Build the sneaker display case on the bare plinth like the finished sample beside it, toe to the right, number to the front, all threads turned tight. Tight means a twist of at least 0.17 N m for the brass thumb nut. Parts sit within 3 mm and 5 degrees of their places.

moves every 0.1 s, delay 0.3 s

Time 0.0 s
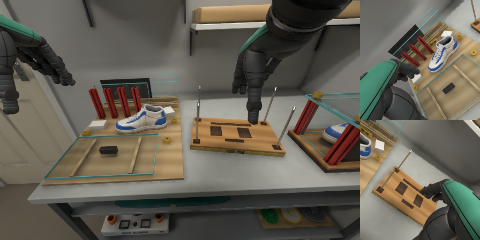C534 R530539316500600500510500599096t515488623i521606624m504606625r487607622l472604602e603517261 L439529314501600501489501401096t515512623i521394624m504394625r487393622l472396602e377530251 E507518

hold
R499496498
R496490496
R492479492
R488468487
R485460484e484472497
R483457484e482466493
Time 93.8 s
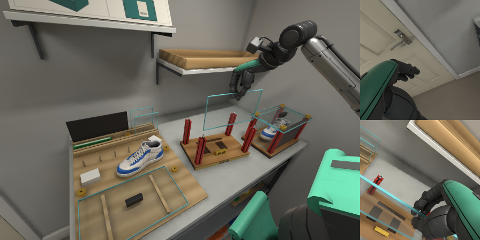C531 R555551372501600503462498592000t515539624i524553625m506553625r490543556l478542551e610548295 L384534253500600501566501425096t515512623i521394624m504394625r487393622l472396602e390543172 E458526

hold
hold
hold
R500500499502500501500
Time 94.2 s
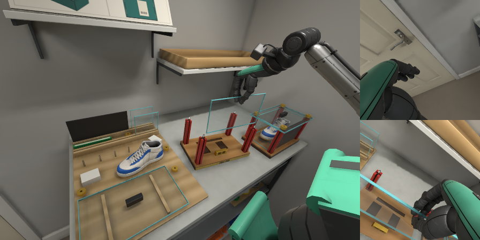C531 R558554372502600503462498593000t515539624i524553625m506553625r490543556l478542551e612549291 L384534253500600501566501425096t515512623i521394624m504394625r487393622l472396602e390543172 E458526

R501502498503500502500
R501508498
R501513499
R501515500
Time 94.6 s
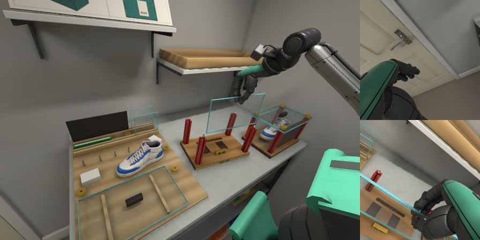C531 R558554372501600504462496592000t515539624i524553625m506553625r490543556l478542551e612549291 L384534253500600501566501425096t515512623i521394624m504394625r487393622l472396602e390543172 E458526

R501512501501500500500
R500508500
R498505498
R499505499499501501500
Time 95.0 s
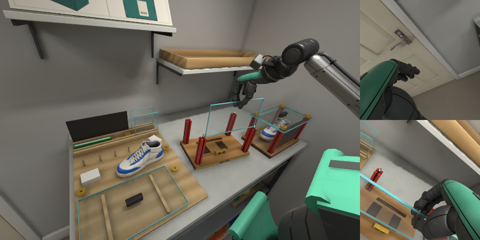C531 R558559372500600505462495592000t515539624i524553625m506553625r490543556l478542551e613550287 L384534253500600501566501425096t515512623i521394624m504394625r487393622l472396602e390543172 E458526

R501507500
R503507501499500502500
R503507501
hold
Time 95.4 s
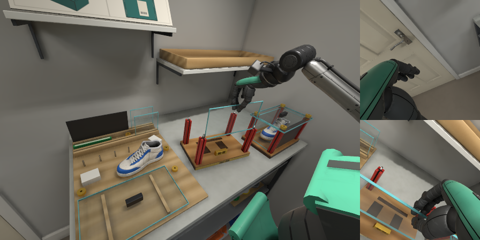C531 R558562372499600506463495593000t515539624i524553625m506553625r490543556l478542551e613551286 L384534253500600501566501425096t515512623i521394624m504394625r487393622l472396602e390543172 E458526

R501501500500500501500
hold
hold
R500494500
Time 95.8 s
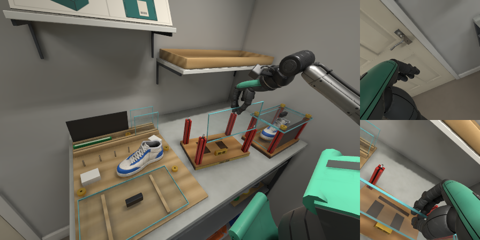C531 R558564372498600505463495593000t515539624i524554625m506553625r490543556l478542551e614551284 L384534253500600501566501425096t515512623i521394624m504394625r487393622l472396602e390543172 E458526

R500487500
R499481499500499503500e498503507
R499479499499499506500
R500481499499499507500
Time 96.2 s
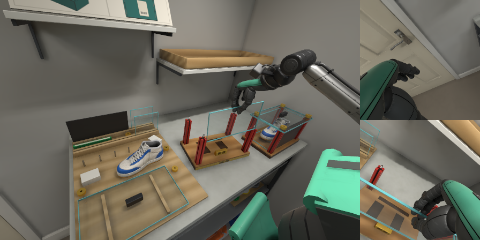C531 R559563372497600505463494593000t515539624i524553625m506553625r490543556l478542551e614551284 L384534253500600501566501425096t515512623i521394624m504394625r487393622l472396602e390543172 E458526

R500485499499499506500
R499491499500499504500
hold
R500499500
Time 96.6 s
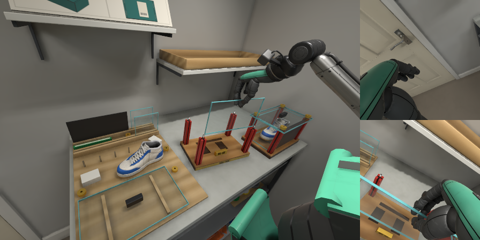C531 R558556372490599504462493592000t515539624i524553625m506553625r490543556l478542551e613552287 L384535253500600501566501425096t515512623i521394624m504394625r487393622l472396602e390543171 E458526

hold
hold
R500499500501500498500
R499499500502501496500
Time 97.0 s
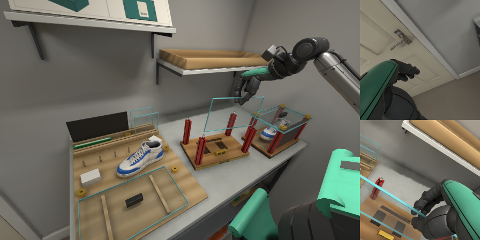C531 R558555372488599504462492592000t515539624i524553625m506553625r490543556l478542551e613552287 L384535253500600501567501425096t515512623i521394624m504394625r487393622l472396602e390543171 E458526

R499499500502501494500
R499499500502501495500
R500499500501500497500t500509497m500495497r500501500
hold
